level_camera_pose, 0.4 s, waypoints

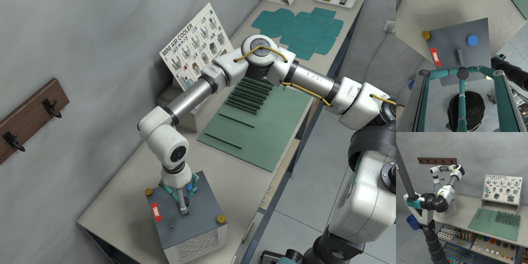R -112 916 468, 1 100 0, 94 -1 -35, 26, tips 0 -17 199, 18 10 199, -18 11 199. Base. Camera 1217, -5 78 63, 100 7 0
R472729367501600500594499465026t500500500i500500500m500500500 B500500500

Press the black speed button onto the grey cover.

R462731354500600500584500446012t500513496i483490494m517490494
